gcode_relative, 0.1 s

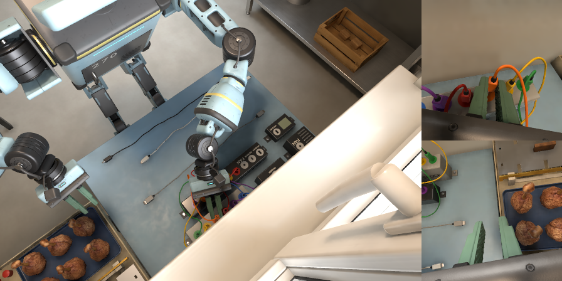R 474 -335 197, 57 6 -82, 10 -99 0, 22. L 704 -77 120, 74 -34 -58, -42 -91 0, 12. Base. Camera 780 -191 991, -28 27 -92, 64 77 3

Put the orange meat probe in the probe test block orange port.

T2 G91 G1 X0.4 Y0.1 Z-8.9 A0.0 B0.0 C0.0 S0.0
